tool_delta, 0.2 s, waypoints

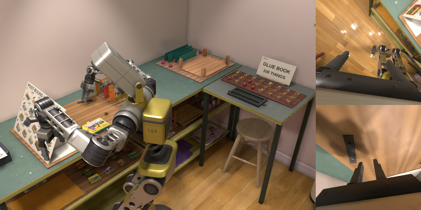R -518 1128 1858, -33 90 -29, 60 -4 -80, 29. L -439 856 1018, 0 100 0, 26 0 96, 110. Base. Camera 1185, -1 54 84, 100 1 0

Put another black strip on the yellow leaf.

R510477496510502516500 B500500500
